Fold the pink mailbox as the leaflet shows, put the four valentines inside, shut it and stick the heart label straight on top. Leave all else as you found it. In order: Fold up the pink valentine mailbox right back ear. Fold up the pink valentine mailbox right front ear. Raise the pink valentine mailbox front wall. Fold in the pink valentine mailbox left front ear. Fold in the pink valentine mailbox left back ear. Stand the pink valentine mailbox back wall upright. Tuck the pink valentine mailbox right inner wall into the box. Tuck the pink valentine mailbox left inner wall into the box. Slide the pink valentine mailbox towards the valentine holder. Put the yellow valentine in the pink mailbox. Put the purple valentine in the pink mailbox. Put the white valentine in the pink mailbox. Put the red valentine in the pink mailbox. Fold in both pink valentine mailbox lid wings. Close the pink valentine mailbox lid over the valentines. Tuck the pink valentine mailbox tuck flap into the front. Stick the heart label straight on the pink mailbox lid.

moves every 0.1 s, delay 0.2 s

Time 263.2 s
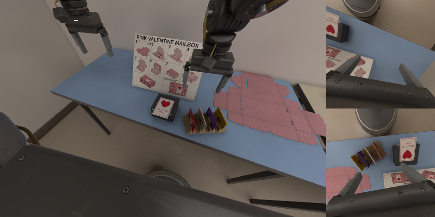C552 R538566326500600500403500523110e571468272 L436552363500600500403500524110e405481308

hold
R500499500 L500499500
R500495500e500496500 L500495500e500496500
R500491500e500490500 L500491500e500491500
R500486499e500485500 L500485500e500485500
R500482499e500481500 L500482499e500481500
R500477500e500478500 L501477499e500478500
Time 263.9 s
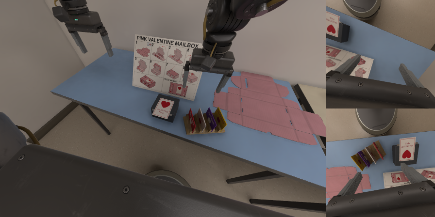C552 R538566326500600500403500523110e571468272 L436551363500600500403500524110e405481308

R500473500e500476499 L501474500e501475499
R500472500e500475497 L500471500e503474499
R500474500e500476498 L500474500e502476499
R501477500e500478500 L500477500e500478500
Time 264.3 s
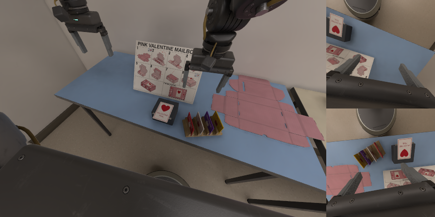C552 R538565326500600500403500523110e571468272 L436551363500600500403500524110e406480308

R500479500e500478500 L500479500e499479500
R500478500e500478500 L500478500e500478500
R500478500e500478500 L500478500e500478500
R500477499e501478500 L500477499e500477500
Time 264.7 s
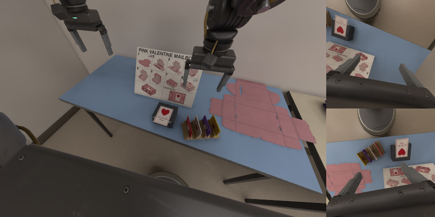C552 R538564326500600500403500523110e571467272 L436550363500600500403500524110e406480308

R500479500e500478501 L500478499e499478500
R500477500e500477500 L500477500e500477500
R500478500e500477500 L500478500e500478500
R500476500e500477499 L500477500e501477500
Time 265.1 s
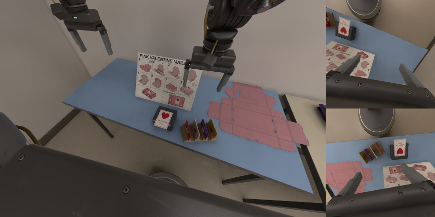C552 R538564326500600500403500523110e571468272 L436550363500600500403500524110e406480308

R500478500e500478500 L500477500e500478500
R500478500e500478500 L500478500e500478500
R500479499e500478500 L500478500e500478500
R500479500e500478500 L500479500e499478500
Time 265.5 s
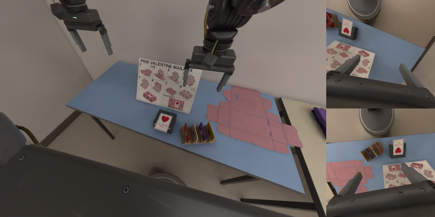C552 R538564326500600500403500523110e571467271 L436550363500600500403500524110e406480308

R500478500e500478500 L500478500e500478500
R501478500e500478500 L500478499e500479500
R500477500e500478500 L500477500e500478500
R500478500e500478500 L501478500e500478500
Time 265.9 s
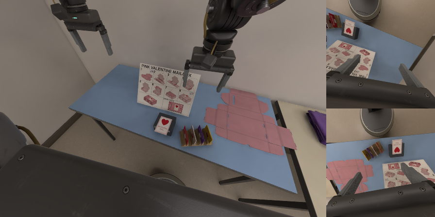C552 R538565326500600500403500523110e571468272 L436550363500600500403500524110e406480308

R500478499e500478500 L500478500e500478500
R500478500e500478500 L500478500e500478500
R500478500e501478500 L500478500e500478500
R500479500e500479501 L501479499e499479500
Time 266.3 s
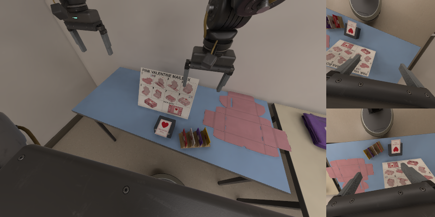C552 R538564326500600500403500523110e570467271 L436550363500600500403500524110e406480308

R501480499e500479500 L500479499e499479500
R500481500e500479501 L500481500e498479501
R500484500e500480503 L500485500e497481502
R500489500e500486503 L500490500e498487502
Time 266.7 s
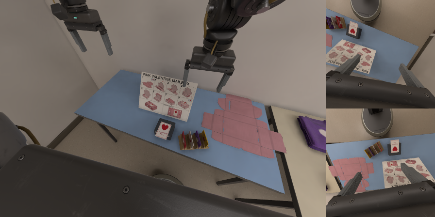C552 R538565326500600500403500523110e571468272 L436550363500600500403500524110e406480308

L500494500
hold
R500499500
hold
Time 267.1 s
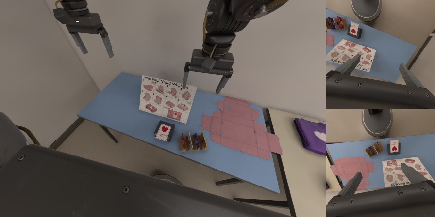C552 R538567326500600500403500523110e571468273 L436552363500600500403500524110e405481309

hold
hold
hold
B500500496
B500500489
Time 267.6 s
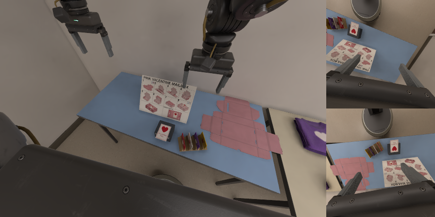C552 R538566326500600500403500523110e571468272 L436552363500600500403500524110e405481308

B500500480
R502499499 L502499500 B500500472
B500500464
B500500457
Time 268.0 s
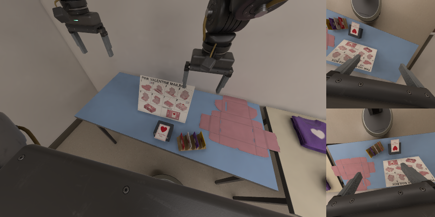C552 R538566326500600500403500523110e571468272 L436552363500600500403500524110e406481308

L502500500 B500500450
R501500500 B500500445
B500500439
L501499500 B500500433
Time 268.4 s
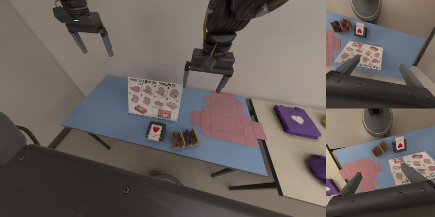C552 R538566326500600500403500523110e571468272 L437552363500600500403500524110e405481308

R502500499 B500500428
B500500423
B500500420
B500500417
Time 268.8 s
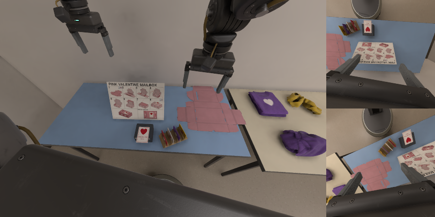C552 R538566326500600500403500523110e571468272 L437552363500600500403500524110e406481308

B500500414
L501499500 B500500413
B500500411
B500500412
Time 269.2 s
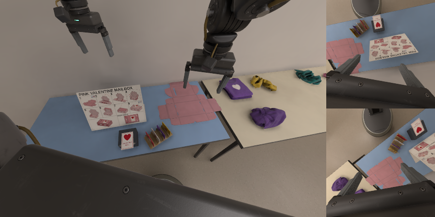C552 R538566326500600500403500523110e571468272 L437552363500600500403500524110e406481308

B500500413
B500500414
B500500415
B500500418
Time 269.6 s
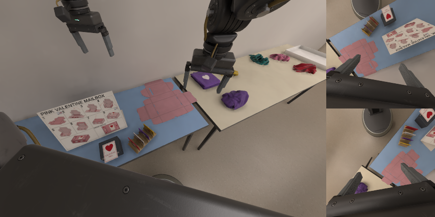C552 R538566326500600500403500523110e571468272 L437552364500600500403500524110e406480308

L500500499 B500500423
B500500427
B500500430
B500500436
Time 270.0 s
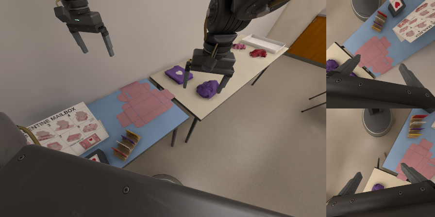C552 R538566326500600500403500523110e571468272 L437552364500600500403500524110e406480309

L499499499 B500500442
B500500449
R499499500 B500500456
L499500499 B500500463
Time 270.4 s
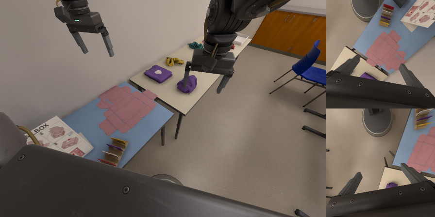C552 R538566326500600500403500523110e571468272 L437552363500600500403500524110e406480309

R498500500 B500500470
L498500499 B500500478
B500500486
B500500494
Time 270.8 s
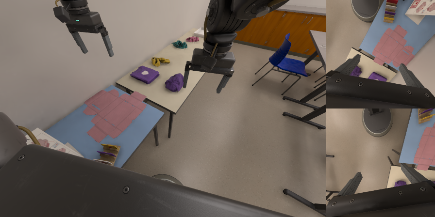C552 R538566326500600500403500523110e571468272 L437551363500600500403500524110e405480308

hold
hold
hold
B505500500
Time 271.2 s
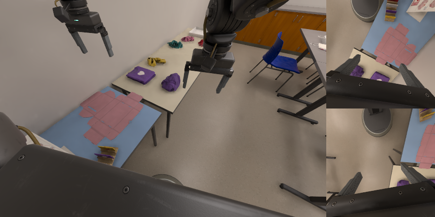C552 R538566326500600500403500523110e571468272 L436552363500600500403500524110e405481308

B513500501
B525500501
B535500502
B545500503
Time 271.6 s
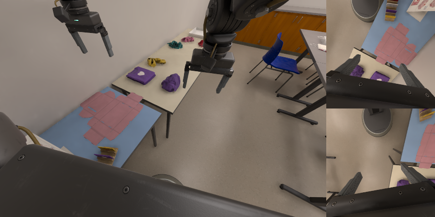C551 R538566326500600500403500523110e571468274 L436551363500600500403500524110e406481310

B552500504
B560500504
B565500504
B569500505
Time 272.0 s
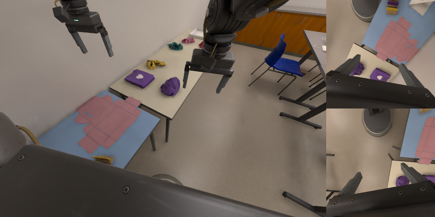C552 R538566326500600500403500523110e571468272 L436551363500600500403500524110e405481308

B571501505
B572501505
B570500503
B566500502
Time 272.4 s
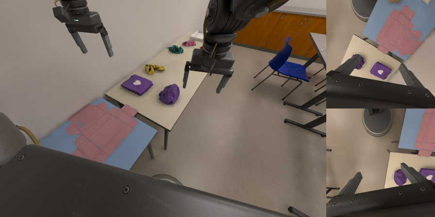C552 R538566326500600500403500523110e571468273 L436551363500600500403500524110e405481309

B561500504
B555500504
B547500503
B538500503
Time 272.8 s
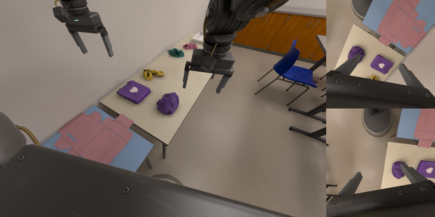C552 R538566326500600500403500523110e570468271 L436552363500600500403500524110e405480307

B528500502
B518500501
hold
B501500505
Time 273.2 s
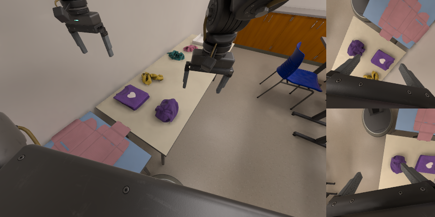C552 R538566326500600500403500523110e571468271 L436552363500600499403500524110e405480307

B499500512
B500500522
L498501501 B500500530
R498501503 B500500539
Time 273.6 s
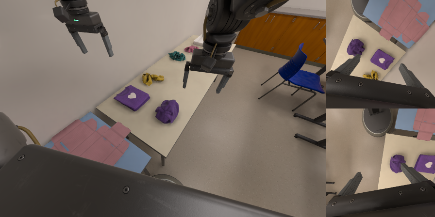C552 R538566326500600500403500523110e570468273 L436551363500600500403500524110e405481309

L498501501 B500500547
B500500554
B500500560
L499499497 B500500566
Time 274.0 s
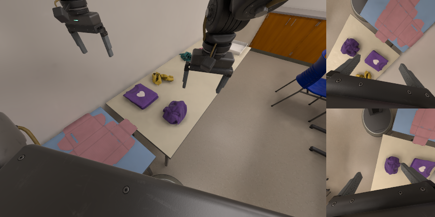C552 R538566326500600500403500523110e570468272 L436552363500600500403500524110e405481308

B500500572
B500500576
R499500500 B500500581
B500500583
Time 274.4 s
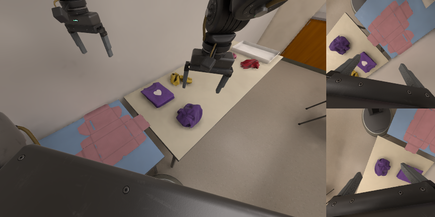C552 R538566326500600500403500523110e570468272 L436552363500600500403500524110e405481308

L499499499 B500500586
B500500587
B500500588
B500500587
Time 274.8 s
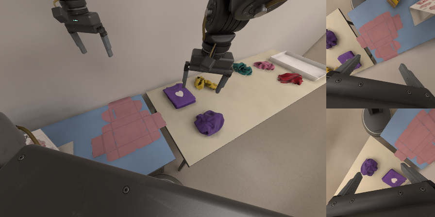C552 R538566326500600500403500523110e570468272 L436552363500600500403500524110e405481308

B500500585
B500500582
B500500579
B500500574
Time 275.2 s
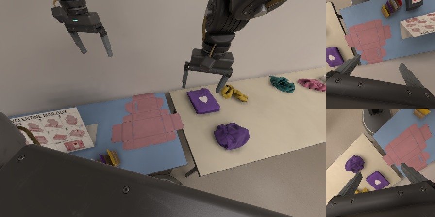C552 R538566326500600500403500523110e570468272 L436552363500600500403500524110e405481308

B500500570
B500500564
B500500558
B500500551
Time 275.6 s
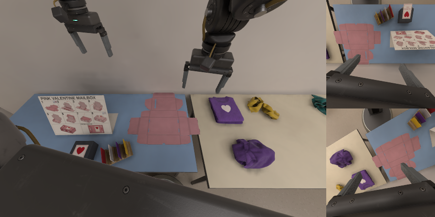C552 R538566326500600500403500523110e571468272 L436552363500600500403500524110e405481308

L502500500 B500500543
R502500500 B500500534
B500500526
L502499500 B500500518
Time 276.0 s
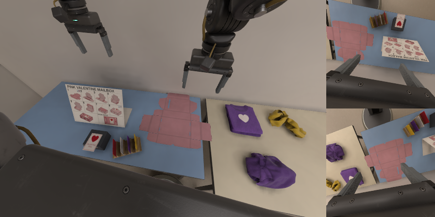C552 R538566326500600500403500523110e571468272 L436552363500600500403500524110e405481308

R502500499 L503499500 B500500509
hold
L501500500
hold
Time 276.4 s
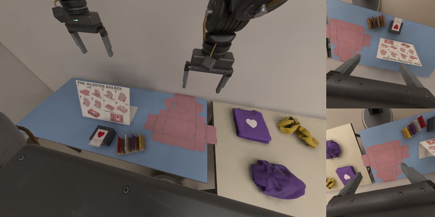C552 R538566326500600500403500523110e571468272 L436551363500600500403500524110e405480308

hold
hold
hold
R500500500500501500500
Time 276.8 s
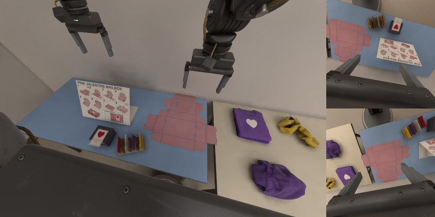C552 R538566326500600500403500523110e571468272 L436551363500600500403500524110e405481308

R500501501500502501500
R499503502500504501500
R497504503501507502500
R496505504501510503500
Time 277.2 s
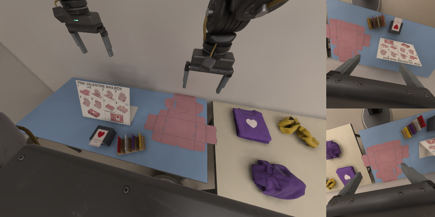C552 R538566326500600500403500525110e571468273 L436552363500600500403500524110e405481308

R496506505501512503500
R495507507501514504500
R494508508501516505500
R493509509500519506500
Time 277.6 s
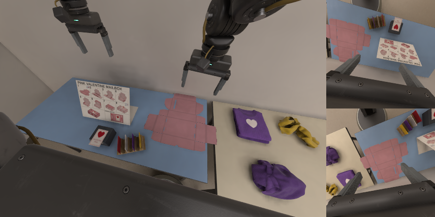C552 R537568327497600501407496537110e573470275 L436552363500600500403500524110e405481308

R493510509500521506500
R493511510500524507500
R492511511500526508500
R492512512499528509500
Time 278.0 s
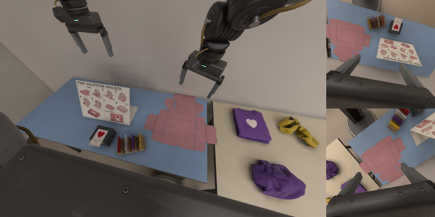C552 R534572331490599503420490559110e577474280 L436552363500600500403500524110e405481308

R492512513498530509500
R492513513496532510500
R492514514496534511500
R493515515495536512500e518522514
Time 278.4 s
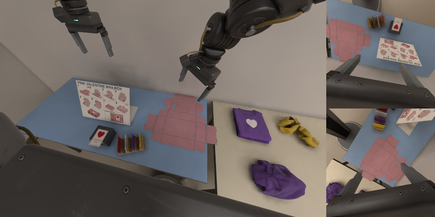C552 R531577336481598508449483585110e584480285 L436552363500600500403500524110e405481308

R494514515494538513500e518522513
R495514516492540514500
R496515516491541515500
R498517517490543515500
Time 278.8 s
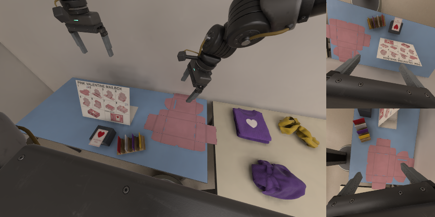C552 R528582342470595513498486599110e591489291 L436551363500600500403500524110e405480308

R500517518488543516500
R501518518487544517500
R504518518486545517500
R506518517485546518500
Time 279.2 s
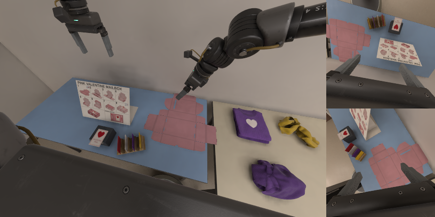C552 R527589348461590521555505584110e599501297 L436552363500600500403500524110e405481308

R509519518484547519500
R511521517484548519500
R514522516483547519500
R516523515483547520500
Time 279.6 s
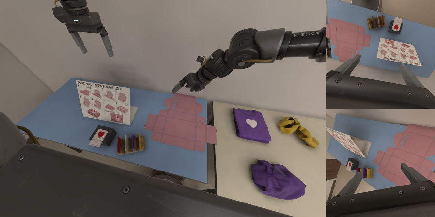C552 R529596356455584530588536532110e607515300 L436552363500600500403500524110e405481308

R519524515483546521500
R521526513483546521500
R524527512483547521500
R525527510484546521500e515532494
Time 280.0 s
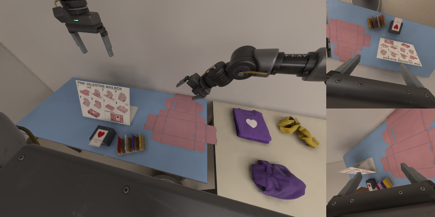C552 R535606362455580540573559465110e615530300 L436552363500600500403500524110e405481308

R527527508485545521500
R529528506485544520500
R530528504486543520500
R530528502487541519500
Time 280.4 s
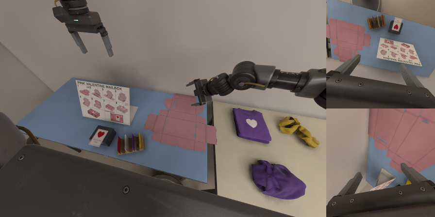C552 R545616366461577549517559421110e621543298 L436551363500600500403500524110e405480308

R531528499489540518500
R531528498490539518500
R531528496491538517500
R530526495492536516500e509520488
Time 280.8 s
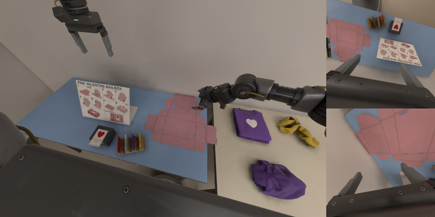C552 R557628367470578555455540420110e626556293 L436551363500600500403500524110e405480308

R529525493493534515500
R528523492494532514500
R527522492494529512500
R526520492495527511500
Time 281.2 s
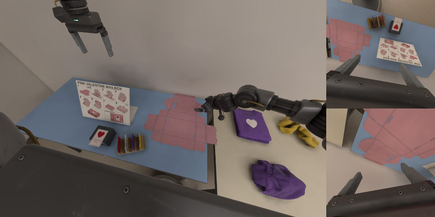C552 R569639365482579559415517451110e630565288 L436552363500600500403500524110e405481308

R524519491496526510500
R522517490498523509500
R519515491498520507500e505509491
R517513492499518506500e504506493
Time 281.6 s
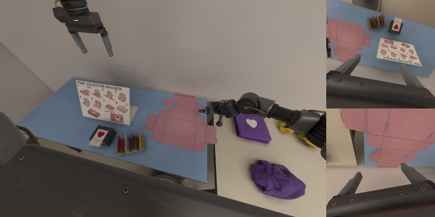C552 R580647362492581558401499487110e633573283 L436552363500600500403500524110e405481308

R515511493499515505500
R512509494499512505500
R509506495499510504500
R507505496499507502500
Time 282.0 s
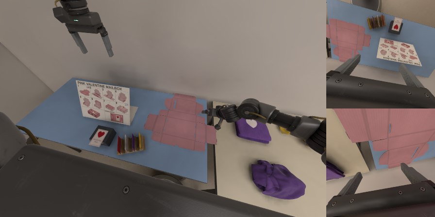C552 R587653359499582558401490513110e635576280 L436552363500600500403500524110e405481308

R504503498500504501500
R502501499
hold
hold
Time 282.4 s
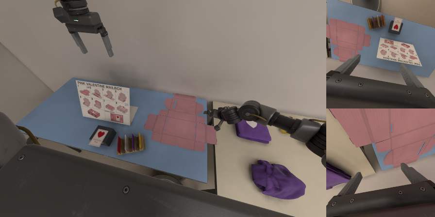C552 R590655357502582557404486523110e635578278 L436552363500600500403500524110e405481308

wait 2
L498500500
L495500500501499499500
L491500500502498498500
L486500500502498497500
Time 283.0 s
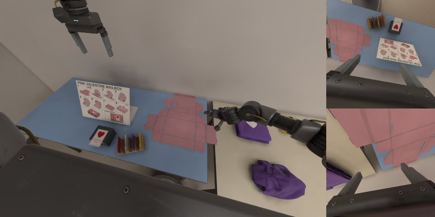C552 R590655357502582557404486523110e635578278 L436552363500600500403500524110e405481308

L481501499502497497500
L478503499503496496500
L476505499504496495500
R500500500 L474506499504495494500e468511483
